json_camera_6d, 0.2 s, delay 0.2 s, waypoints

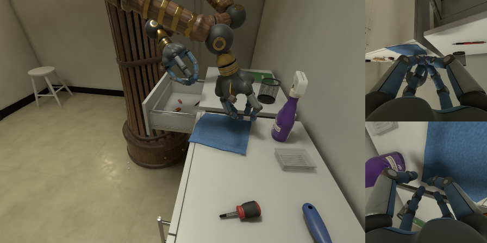R 227 -30 658, 43 73 54, -47 -32 82, 68, tips 0 -43 179, 16 0 179, 0 45 179, -17 0 179. L 40 -187 782, 60 80 -2, 10 -5 99, 13, tips 0 17 179, 17 0 179, 0 -16 179, -16 0 179. Camera 1223, -1 -81 -59
{"right": {"position": [0.227, -0.030, 0.658], "rotation": [-0.768, 0.606, -0.205, -0.474, -0.324, 0.819], "gripper": 0.068, "thumb": [0.000, -0.043, 0.179], "index": [0.016, 0.000, 0.179], "middle": [0.000, 0.045, 0.179], "ring": [-0.017, 0.000, 0.179]}, "left": {"position": [0.040, -0.187, 0.782], "rotation": [-0.797, 0.594, 0.115, 0.103, -0.053, 0.993], "gripper": 0.013, "thumb": [0.000, 0.017, 0.179], "index": [0.017, 0.000, 0.179], "middle": [0.000, -0.016, 0.179], "ring": [-0.016, 0.000, 0.179]}}

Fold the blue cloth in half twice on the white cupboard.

{"right": {"position": [0.198, -0.060, 0.627], "rotation": [-0.782, 0.606, -0.146, -0.371, -0.264, 0.890], "gripper": 0.060, "thumb": [0.000, -0.039, 0.179], "index": [0.040, 0.000, 0.179], "middle": [0.000, 0.040, 0.179], "ring": [-0.040, 0.000, 0.179]}, "left": {"position": [0.040, -0.187, 0.782], "rotation": [-0.796, 0.594, 0.115, 0.103, -0.054, 0.993], "gripper": 0.014, "thumb": [0.000, 0.017, 0.179], "index": [0.016, 0.000, 0.179], "middle": [0.000, -0.016, 0.179], "ring": [-0.016, 0.000, 0.179]}}
